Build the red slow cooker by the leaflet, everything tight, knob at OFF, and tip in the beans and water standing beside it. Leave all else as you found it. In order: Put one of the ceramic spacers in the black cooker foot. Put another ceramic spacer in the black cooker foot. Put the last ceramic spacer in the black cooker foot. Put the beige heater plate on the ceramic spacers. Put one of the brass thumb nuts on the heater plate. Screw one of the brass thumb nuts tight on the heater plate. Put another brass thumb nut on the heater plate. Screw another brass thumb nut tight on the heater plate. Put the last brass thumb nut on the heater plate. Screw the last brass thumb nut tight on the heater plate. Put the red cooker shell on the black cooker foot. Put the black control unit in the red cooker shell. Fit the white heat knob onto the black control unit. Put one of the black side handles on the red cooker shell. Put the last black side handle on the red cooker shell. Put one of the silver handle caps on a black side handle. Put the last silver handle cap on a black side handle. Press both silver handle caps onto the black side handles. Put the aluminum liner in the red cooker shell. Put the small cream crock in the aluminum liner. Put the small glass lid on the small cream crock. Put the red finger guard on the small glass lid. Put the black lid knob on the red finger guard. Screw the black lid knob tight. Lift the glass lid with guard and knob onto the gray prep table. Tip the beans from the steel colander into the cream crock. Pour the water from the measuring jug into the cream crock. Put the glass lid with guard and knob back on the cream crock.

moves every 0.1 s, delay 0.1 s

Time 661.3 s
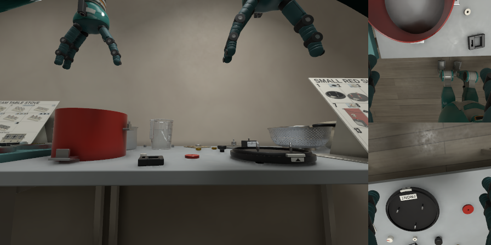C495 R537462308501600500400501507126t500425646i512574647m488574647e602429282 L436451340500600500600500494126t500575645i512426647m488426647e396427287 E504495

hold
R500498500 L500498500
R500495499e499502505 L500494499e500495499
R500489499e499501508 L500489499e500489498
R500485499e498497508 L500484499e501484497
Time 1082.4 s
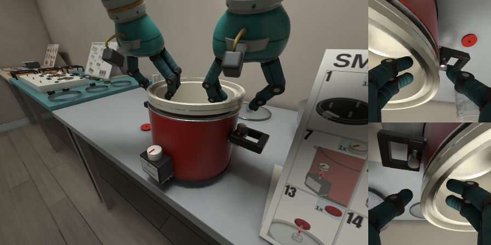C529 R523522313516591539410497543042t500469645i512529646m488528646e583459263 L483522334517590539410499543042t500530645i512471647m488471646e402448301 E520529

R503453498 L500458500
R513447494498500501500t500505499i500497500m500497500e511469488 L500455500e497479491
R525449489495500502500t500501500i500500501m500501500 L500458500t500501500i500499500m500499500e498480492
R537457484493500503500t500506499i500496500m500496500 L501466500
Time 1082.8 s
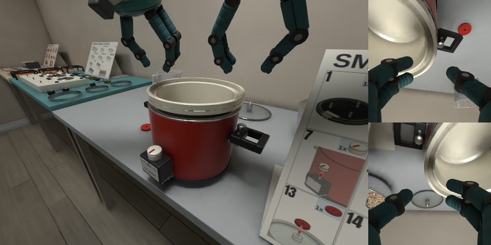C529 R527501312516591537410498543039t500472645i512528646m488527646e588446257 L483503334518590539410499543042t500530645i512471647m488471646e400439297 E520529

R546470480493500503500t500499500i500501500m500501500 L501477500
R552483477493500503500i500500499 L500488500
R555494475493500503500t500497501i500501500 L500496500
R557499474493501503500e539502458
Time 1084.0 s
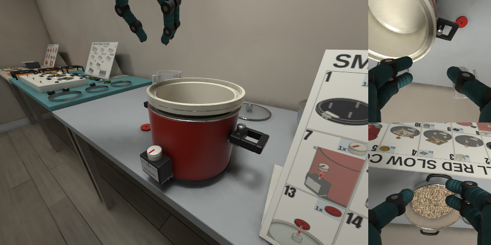C529 R595490281503600508410499544040t500471646i512528647m488528646e625446207 L483495334518590539410499543044t500531645i512470647m488470646e400437296 E520529

R544506480495500502500
R532506485496500501500
R522505490497500501500
R511503495498500500500
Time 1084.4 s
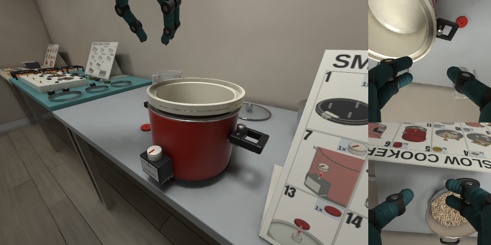C529 R611492273500600502410499544040t500471646i512528647m488528646e626447200 L483495334518590539410499543044t500531645i512470647m488470646e400437296 E520529

hold
hold
hold
hold
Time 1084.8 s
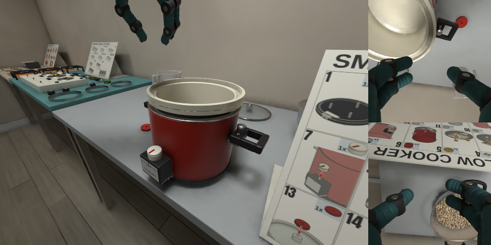C529 R614492272500600500410500544040t500471646i512528647m488528646e626447199 L483495334518590539410499543044t500531645i512470647m488470646e400437296 E520529

B500500499
B501501495
B502503487
B504506477
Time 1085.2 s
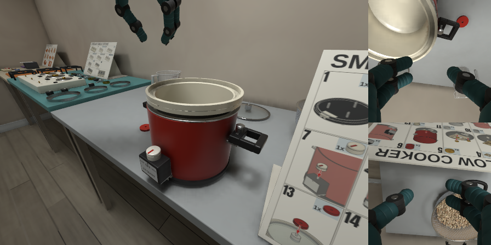C529 R614492272500600500410500544040t500471646i512528647m488528646e626447199 L483495334518590539410499543044t500531645i512470647m488470646e400437296 E520529

B505508467
B506511458
B508513450
B509514443
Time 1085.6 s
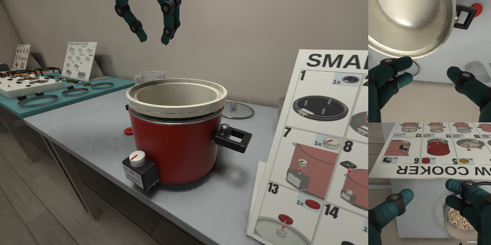C529 R614492272500600500410500544040t500471646i512528647m488528646e627447201 L483495334518590539410499543044t500531645i512470647m488470646e399437294 E520529

B510515437
B511517431
B512519425
B513519421
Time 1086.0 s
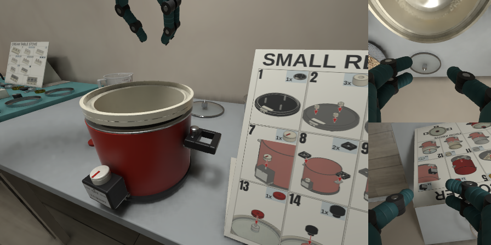C529 R614492272500600500410500544040t500471646i512528647m488528646e626447199 L483495334518590539410499543044t500531645i512470647m488470646e400437297 E520529

B514520420
B514520418
B514520417
B513520418
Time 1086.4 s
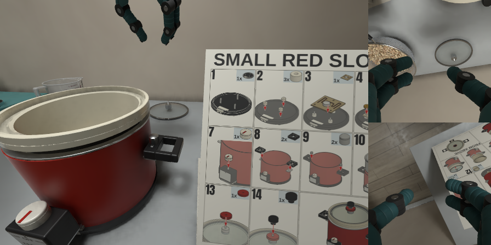C529 R614492272500600500410500544040t500471646i512528647m488528646e627447202 L483495334518590539410499543044t500531645i512470647m488470646e398437292 E520529

B513519420
B512518424
R501500500 B512518427
B511517433
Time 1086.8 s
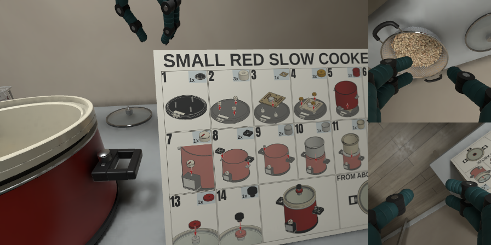C529 R614492272500600501410500544040t500471646i512528647m488528646e627447202 L483495334518590539410499543044t500531645i512470647m488470646e399437293 E520529

B510515440
B508513448
B507511455
B505509463
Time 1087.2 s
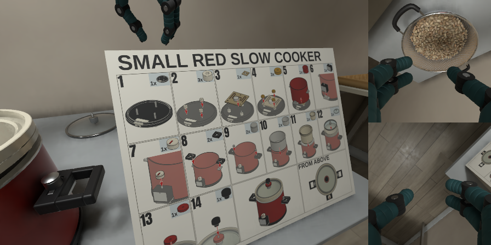C529 R614492272500600500410500544040t500471646i512528647m488528646e627447200 L483495334518590539410499543044t500531645i512470647m488470646e399437294 E520529

B504507472
B503504482
hold
hold
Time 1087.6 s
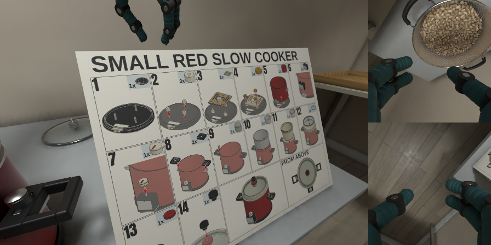C529 R614492272500600500410500544040t500471646i512528647m488528646e626447199 L483495334518590539410499543044t500531645i512470647m488470646e400437296 E520529

hold
hold
hold
hold
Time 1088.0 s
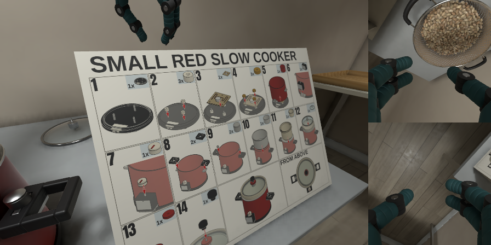C529 R614492272500600500410500544040t500471646i512528647m488528646e626447199 L483495334518590539410499543044t500531645i512470647m488470646e400437296 E520529

hold
hold
E514500
E541500
E572500
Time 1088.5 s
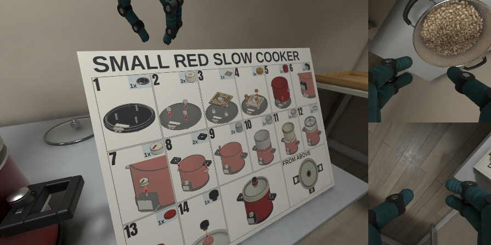C529 R615492269500600500412500547040t500471646i512528647m488528646e625447195 L486495335519590539411499545044t500531645i512470647m488470646e402437299 E522529

E589500
E584500
E558500
hold
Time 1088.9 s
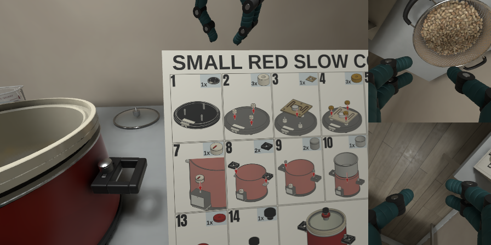C529 R622492227500600500433500574040t500471646i512528647m488528646e607447154 L523495333531590530431499573044t500531645i512470647m488470646e432437327 E541529

hold
hold
hold
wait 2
L500491500
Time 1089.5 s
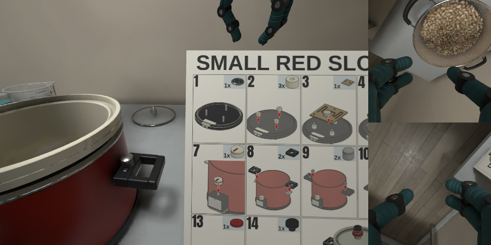C529 R622492219500600500438500578040t500471646i512528647m488528646e602447147 L531495331533590528437499577044t500531645i512470647m488470646e439437332 E545529

L498483502
L492484508498496500500
L483493515495492501500
L475508523493489501500
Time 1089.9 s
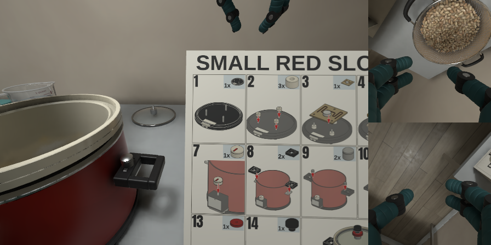C529 R622492219500600500438500578040t500471646i512528647m488528646e602447147 L529490332532591528435500576044t500531645i512470647m488470646e437436331 E545529

L470522528492487501500
L467530531491484501500
L466531532491484501500
L465532532491484502500
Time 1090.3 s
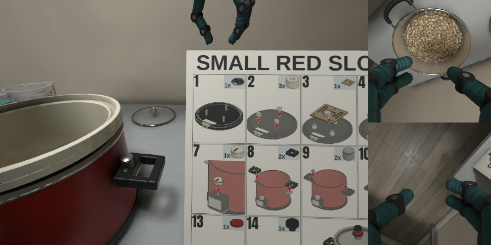C529 R622492219500600500438500578040t500471646i512528647m488528646e602447147 L517497343526594522422507562044t500531645i512470647m488470646e427440331 E545529

L466531531491484503500e482507497
L466532532492483503500e486505497
L466531532493483503500
L465531532493483503500
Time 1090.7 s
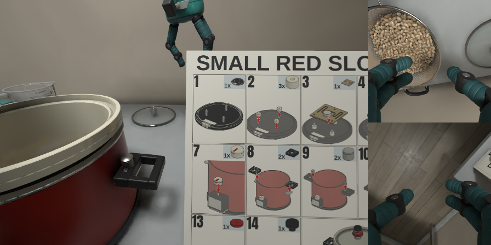C529 R622492219500600500438500578040t500471646i512528647m488528646e602447147 L501511356518597515409511540044t500531645i512470647m488470646e419444330 E545529

L465532533493483503500
L466532532494483504500
L466532532494483504500
L466532532494483504500
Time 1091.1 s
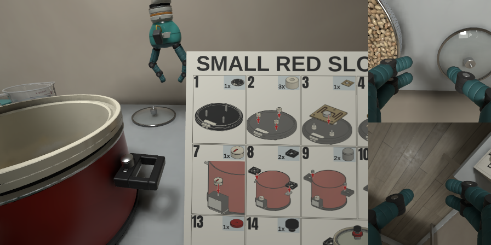C529 R622492219500600500438500578040t500471646i512528647m488528646e602447147 L486525370510599508401509515044t500531645i512470647m488470646e417448330 E545529

L466531532495483505500
L469528528496485505500
L475525524497488504500
L484521515498492502500
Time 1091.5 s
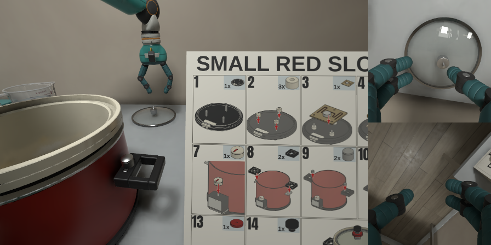C529 R622492219500600500438500578040t500471646i512528647m488528646e602447147 L470539384502600501401502488044t500531645i512470647m488470646e421456333 E545529

L492517507499496501500
L497509503
hold
hold
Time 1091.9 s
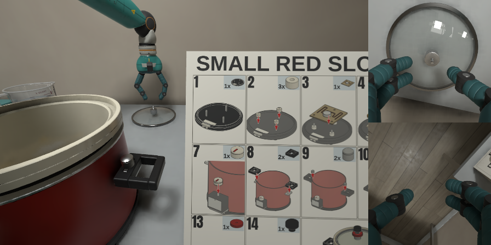C529 R622492219500600500438500578040t500471646i512528647m488528646e602447147 L467545387500600499402500482044t500531645i512470647m488470646e423458334 E545529

hold
L498509501501499500500
L496519502e504505502
L496524502
L498523501
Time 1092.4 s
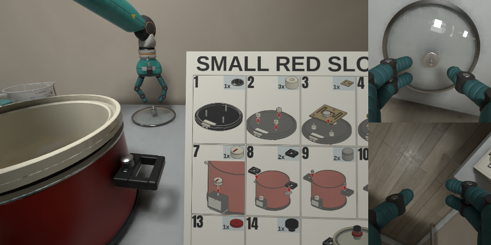C529 R622492219500600500438500578040t500471646i512528647m488528646e602447147 L466549387500600500402500482044t500531645i512470647m488470646e424460334 E545529

L499521500
L499518500
L499510500
L500503500
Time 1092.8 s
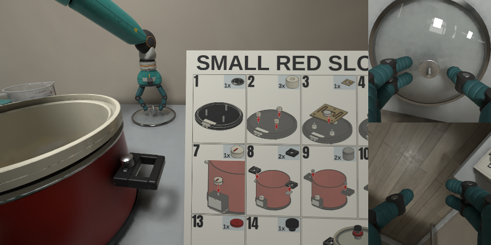C529 R622492219500600500438500578040t500471646i512528647m488528646e602447147 L465559388500600500402500482044t500531645i512470647m488470646e426464335 E545529

hold
Lt500496500i500504500m500503500
Lt500488500i500512500m500511500
Li500512500
Lt500496500i500503500m500504500
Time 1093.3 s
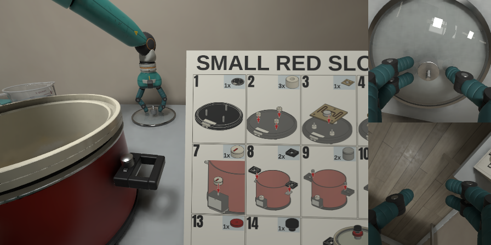C529 R622492219500600500438500578040t500471646i512528647m488528646e602447147 L465559388500600500402500482036t500527645i512474647m488474646e426464335 E545529

Lt500492498i500506498m500506499
Lt500483493i500513495m500512496
Lt500481492i500516495m500514495
Lt500484493m500511496
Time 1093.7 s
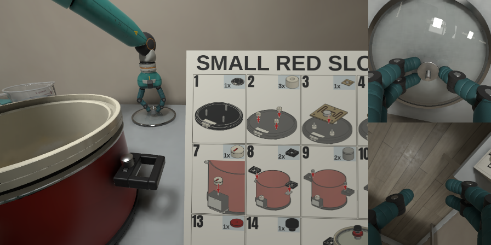C529 R622492219500600500438500578040t500471646i512528647m488528646e602447147 L465559388500600500402500482018t500518644i512481646m488483645e426464335 E545529

Lt500482492i500517494m500512496
Li500516494
Lt500481492i500517494m500513496
L500498500
L501492500
L501483499
L502472497500501501500t500483492i500516494m500512495
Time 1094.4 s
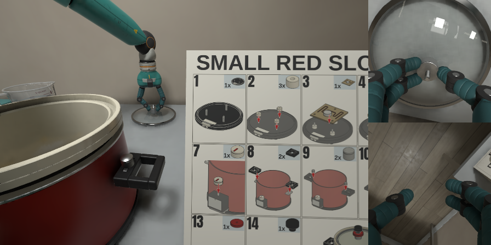C529 R622492219500600500438500578040t500471646i512528647m488528646e602447147 L465557388500600500402500482018t500517644i512482646m488483646e426464335 E545529

L504464493500503501500
L510460486500508500500t500480491i500518493m500514494
L513459480500513500500t500478490i500520492m500515494
L515459477500515500500t500477489m500516493
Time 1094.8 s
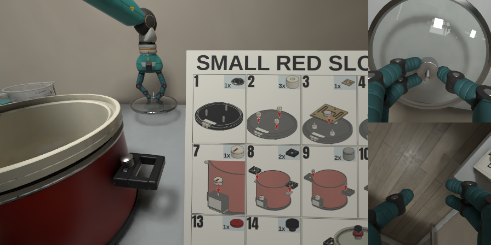C529 R622492219500600500438500578040t500471646i512528647m488528646e602447147 L469540382500600501400500493018t500517644i512482646m488484645e420454332 E545529

L516459476500515500500
L518461474499515500500t500478490m500516494
L519463473499515500500
L521465471499514500500
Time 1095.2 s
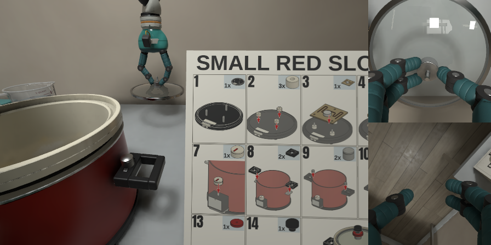C529 R622492219500600500438500578040t500471646i512528647m488528646e602447147 L477523372500600501401500515017t500517644i512482646m488484646e417448330 E545529

L521467469500514500500
L522469468500515500500e504487498
L522469468499515500500t500480490i500519492m500515494
L522469468499515500500
